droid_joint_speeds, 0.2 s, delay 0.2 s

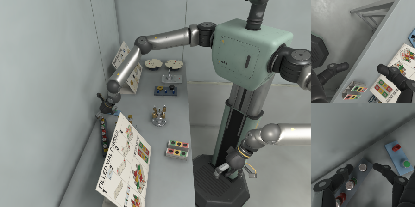R joints 84 39 -121 61 -63 -23 -79, 635 -530 936, 17 -55 -81, -96 -28 -1, 41, tips 0 -30 145, 23 102 129, 0 28 146, -23 102 129. L joints 74 70 -101 131 -45 -35 -59, 452 236 984, 43 -18 -88, 87 -18 46, 54, tips 0 37 133, 23 -102 129, 0 -35 134, -23 -103 129. Torso joints 878. Base. Camera 1001 470 1808, -49 -61 -62, -77 63 -1

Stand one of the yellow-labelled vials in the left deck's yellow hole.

[-0.07, -0.04, -0.01, -0.09, 0.07, 0.02, -0.03, 0.91, 0.000, 0.033, 0.000, 0.000, 0.000, 0.000, 0.000, -0.028, 0.000, 0.000, 0.000, 0.000, 0.00, 0.00, 0.00, 0.00, 0.00, 0.00, 0.00, 0.57, 0.000, 0.000, 0.000, 0.000, 0.000, 0.000, 0.000, 0.000, 0.000, 0.000, 0.000, 0.000, 0.000, 0.000, 0.000, 0.00]
